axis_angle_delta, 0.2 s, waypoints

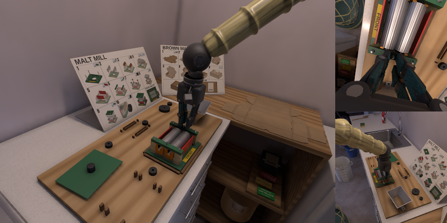R 706 -211 1013, 0 0 -100, 100 -3 0, 16. Base. Camera 519 312 1363, 40 -77 -50, -86 -50 9

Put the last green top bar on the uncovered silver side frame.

position: 0.0 0.0 0.0; rotation: 0.46 -0.88 0.16 0.1; gripper: 1.6
base: 0.0 0.0 0.0
